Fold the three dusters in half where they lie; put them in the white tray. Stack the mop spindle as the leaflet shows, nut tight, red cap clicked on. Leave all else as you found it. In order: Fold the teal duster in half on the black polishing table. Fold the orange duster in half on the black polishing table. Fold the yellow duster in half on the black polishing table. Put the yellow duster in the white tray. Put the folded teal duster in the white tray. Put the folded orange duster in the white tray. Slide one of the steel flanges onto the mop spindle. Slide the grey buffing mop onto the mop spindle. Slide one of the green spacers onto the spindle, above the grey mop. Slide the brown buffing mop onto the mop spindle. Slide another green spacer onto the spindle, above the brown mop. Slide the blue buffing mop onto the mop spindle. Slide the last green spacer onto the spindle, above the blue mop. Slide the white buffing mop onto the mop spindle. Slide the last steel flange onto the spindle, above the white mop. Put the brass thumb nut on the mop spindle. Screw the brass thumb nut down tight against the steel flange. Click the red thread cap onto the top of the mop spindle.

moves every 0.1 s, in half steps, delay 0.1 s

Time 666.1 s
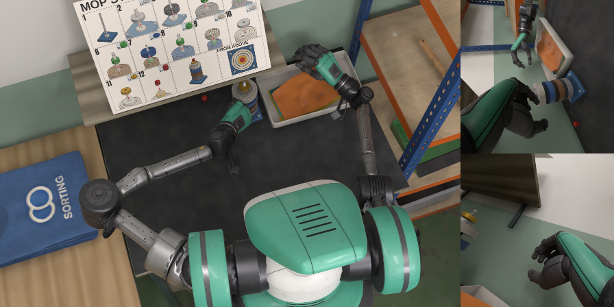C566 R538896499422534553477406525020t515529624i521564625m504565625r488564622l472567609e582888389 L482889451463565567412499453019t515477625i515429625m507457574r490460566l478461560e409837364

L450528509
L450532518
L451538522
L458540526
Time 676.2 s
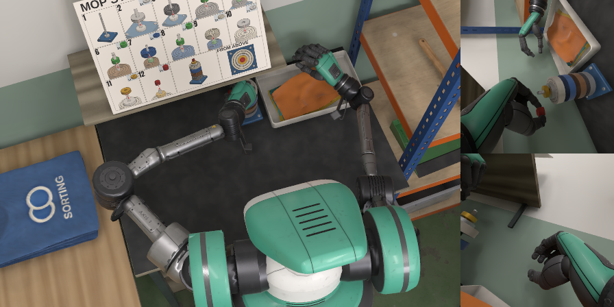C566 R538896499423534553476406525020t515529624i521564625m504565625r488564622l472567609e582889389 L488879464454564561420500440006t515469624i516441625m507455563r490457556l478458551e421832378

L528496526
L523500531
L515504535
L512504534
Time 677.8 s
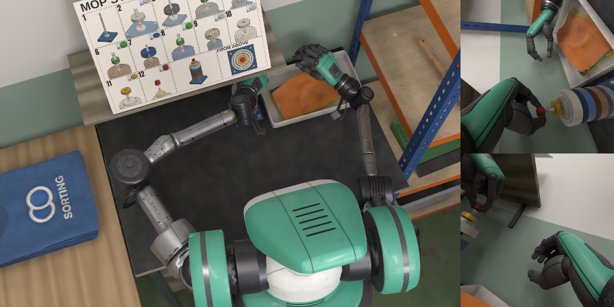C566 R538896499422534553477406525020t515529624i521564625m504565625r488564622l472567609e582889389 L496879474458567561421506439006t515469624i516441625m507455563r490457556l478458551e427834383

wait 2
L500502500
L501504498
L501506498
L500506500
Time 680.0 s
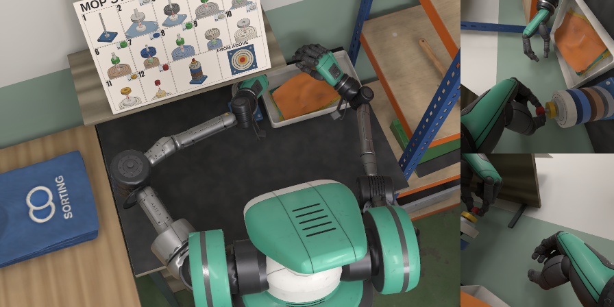C566 R538896499422534553477406525020t515529624i521564625m504565625r488564622l472567609e582889389 L496882474458567561421506439004t515467623i516440625m507455563r490457556l478458551e427836383

Lt502483495i503518494
Lt503474489i505527487m500500501r500500501
Lr499500500
Lt502482494i503519493m500499499l500500499
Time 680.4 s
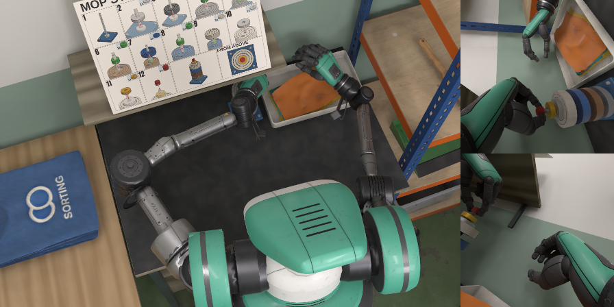C566 R538896499422534553477406525020t515529624i521564625m504565625r488564622l472567609e582889389 L496882474458567561421506439003t516467623i516441625m507455563r490457556l478458551e427836383

Lt502486496i502515495
hold
hold
L499502502
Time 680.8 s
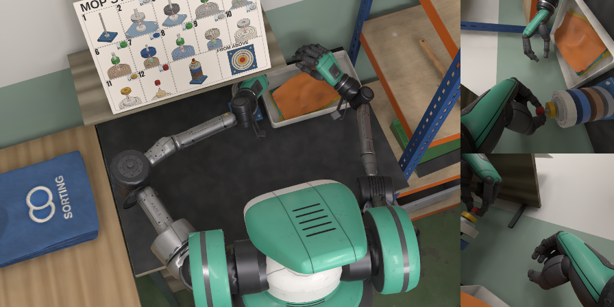C566 R538896499422534553477406525020t515529624i521564625m504565625r488564622l472567609e582889389 L496882474458567561421506439004t515467624i516441626m507454562r489457556l478458551e427836383

hold
L498504499t502484495i503516494m500500501
L498506499t502481493i504520492
Lt503477491i505524490
L500508500t504474489i504527487
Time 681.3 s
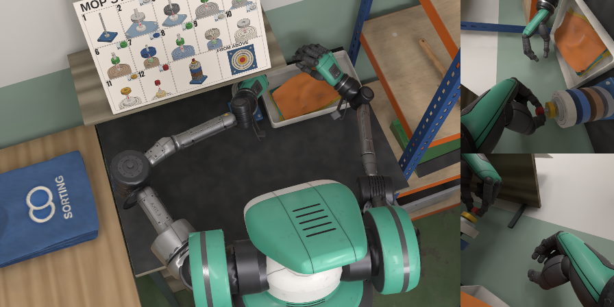C566 R538896499422534553477406525020t515529624i521564625m504565625r488564622l472567609e582889389 L496883474458567561421506439004t515467623i517441626m507454563r489457556l478458551e427836383

L499508502t505471487i506530485
L499508502t505468485i507533482
L499510502
L499512502
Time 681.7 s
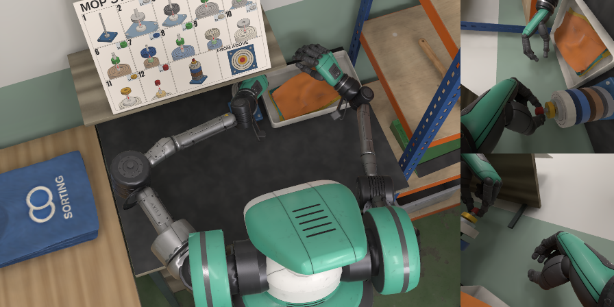C566 R538896499422534553477406525020t515529624i521564625m504565625r488564622l472567609e582889389 L496883474458567561421506439003t514466623i516441625m507454563r489457556l478458551e427836383

Lt506468484
L498512501
hold
L499512502
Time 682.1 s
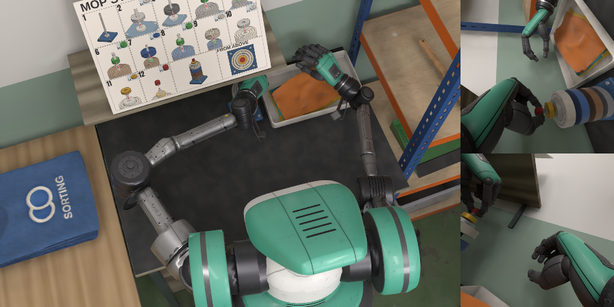C566 R538896499422534553477406525020t515529624i521564625m504565625r488564622l472567609e582889389 L496883474458567562421507439003t513466623i516441625m507454563r489457556l478458551e427836383

hold
hold
hold
L499514502t509468485
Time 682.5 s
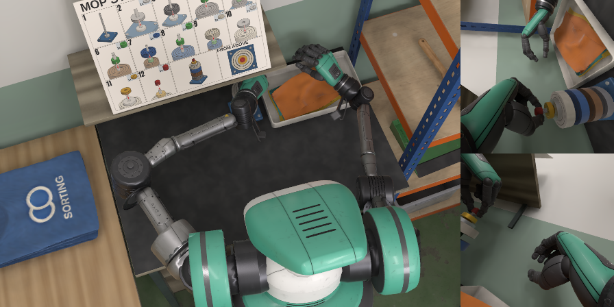C566 R538896499422534553477406525020t515529624i521564625m504565625r488564622l472567609e582889389 L496883474458567562421507439003t512466623i516441625m507454563r489457556l478458551e427836383

L498516501
L498516501
L499518502
L499520502
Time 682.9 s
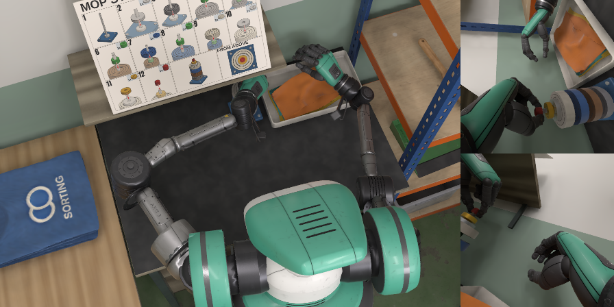C566 R538896499422534553477406525020t515529624i521564625m504565625r488564622l472567609e582889389 L496883474458566562421507439003t512466623i516441625m507454563r489457556l478458551e427837383

L498522501
L497522503
hold
L499520502
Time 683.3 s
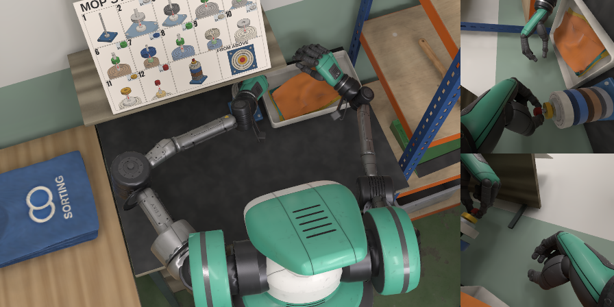C566 R538896499422534553477406525020t515529624i521564625m504565625r488564622l472567609e582889389 L496884474458566562421507439003t512466623i516442625m507454563r489457556l478458551e427837383

Lt511468485
hold
L497520503
hold
L497514503
L499510504
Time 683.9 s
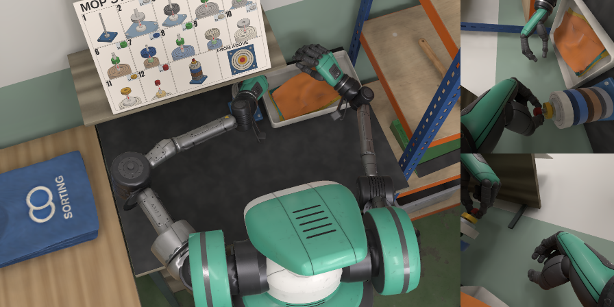C566 R538896499422534554477406525020t515529624i521564625m504565625r488564622l472567609e582889389 L496884474458566562421507439003t513466623i516441625m507454563r489457556l478458551e427837383

L499506504
L499502502
L499500502
L499498502
